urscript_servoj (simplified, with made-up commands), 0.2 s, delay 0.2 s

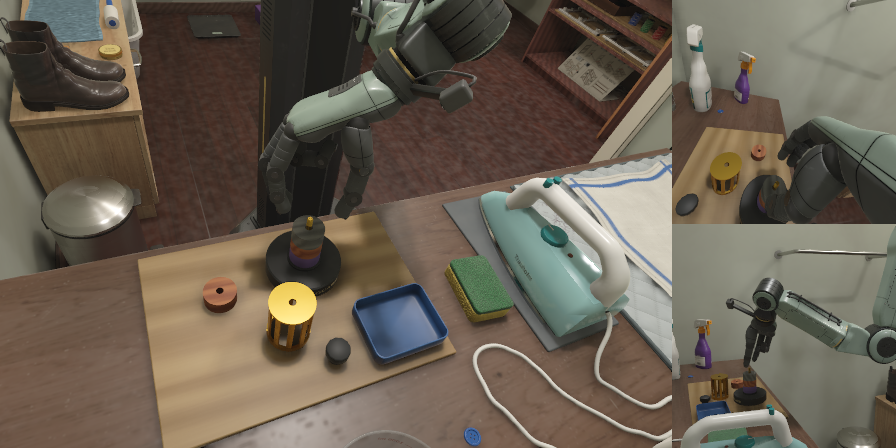R joints 27 5 115 -41 -106 88, 425 -322 151, 23 -16 -96, -58 -81 0, 54, tips 19 20 149, 31 93 150, 8 93 150, -13 49 80. Torso joints 776. Camera 727 -541 532, -50 44 -74, 51 85 15
servoj([0.4628, 0.0904, 2.0017, -0.7106, -1.8461, 1.5398])
rq_move(135)
set_thumb([0.019, 0.020, 0.149])
set_index([0.031, 0.093, 0.150])
set_middle([0.008, 0.093, 0.150])
set_ring([-0.013, 0.049, 0.080])
set_torso([0.776])

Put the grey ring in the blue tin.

servoj([0.4601, 0.0618, 1.9321, -0.6962, -1.7734, 1.6067])
set_thumb([0.020, 0.019, 0.149])
set_index([0.031, 0.092, 0.150])
set_middle([0.008, 0.092, 0.150])
